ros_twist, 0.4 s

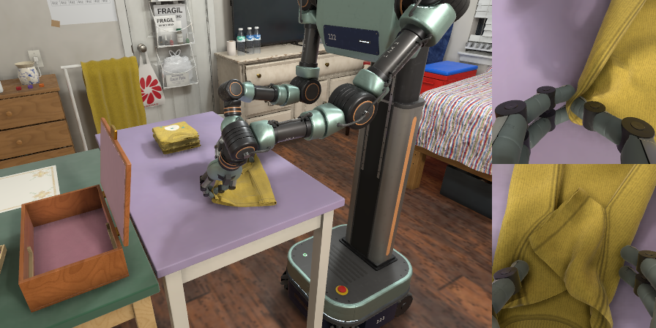R 459 -136 27, 16 39 -91, 98 -13 12, 95, tips 0 -56 146, 12 55 147, -12 55 146. L 620 38 45, 10 -54 -84, -94 23 -26, 0, tips 0 4 141, 12 -7 145, -12 -7 144. Base. Camera 934 822 563, -42 -78 -46, -87 48 -3

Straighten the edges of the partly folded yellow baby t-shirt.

right_twist: {linear: {x: 0.000, y: 0.000, z: 0.000}, angular: {x: 0.00, y: 0.00, z: 0.00}}
right_gripper: {position: 0.096}
right_thumb: {thumb_x: 0.000, thumb_y: 0.000, thumb_z: 0.000}
right_index: {index_x: 0.000, index_y: 0.000, index_z: 0.000}
right_middle: {middle_x: 0.000, middle_y: 0.000, middle_z: 0.000}
left_twist: {linear: {x: -0.005, y: 0.003, z: 0.000}, angular: {x: -0.01, y: -0.10, z: -0.02}}
left_gripper: {position: 0.000}
left_thumb: {thumb_x: 0.000, thumb_y: 0.000, thumb_z: 0.000}
left_index: {index_x: 0.000, index_y: 0.000, index_z: 0.000}
left_middle: {middle_x: 0.000, middle_y: 0.000, middle_z: 0.000}
cmd_vel: {linear: {x: 0.000, y: 0.000}, angular: {z: 0.000}}
